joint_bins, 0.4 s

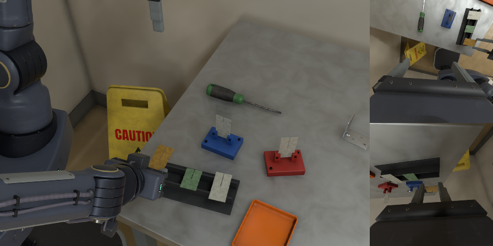R joints -4 39 21 108 20 26 -85, 433 72 946, 5 70 -71, -100 7 0, 35. L joints -2 5 -2 80 -20 95 -2, 399 325 1167, 0 0 -100, 0 -100 0, 110. Torso joints 496. Camera 670 -367 1663, -22 61 -76, 96 29 -4

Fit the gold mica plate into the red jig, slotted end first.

125 125 127 127 125 130 129 1 128 128 128 128 128 128 128 255 128
